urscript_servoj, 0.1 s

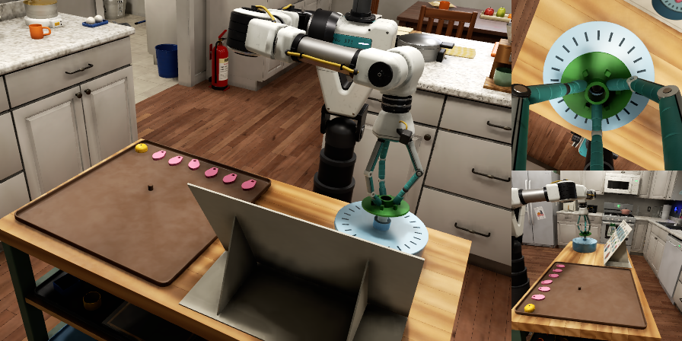R joints 104 -1 -94 76 -83 81 -8, 494 222 151, 11 10 -99, -8 -99 -11, 28, tips 0 -21 198, 18 10 199, -16 10 198. Torso joints 345. Base. Camera 1444 299 728, -80 -33 -50, -41 91 5
servoj([1.8123, -0.0213, -1.6389, 1.3277, -1.4501, 1.4220, -0.1339])
rq_move(215)
set_thumb([0.000, -0.021, 0.198])
set_index([0.018, 0.010, 0.199])
set_middle([-0.016, 0.010, 0.198])
set_torso([0.345])
set_base([0.000, 0.000, 0.0000])

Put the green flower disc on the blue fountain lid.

servoj([1.8112, -0.0152, -1.6460, 1.3500, -1.4634, 1.4113, -0.1180])
rq_move(237)
set_thumb([0.000, -0.009, 0.195])
set_index([0.002, 0.000, 0.193])
set_middle([-0.003, 0.003, 0.193])
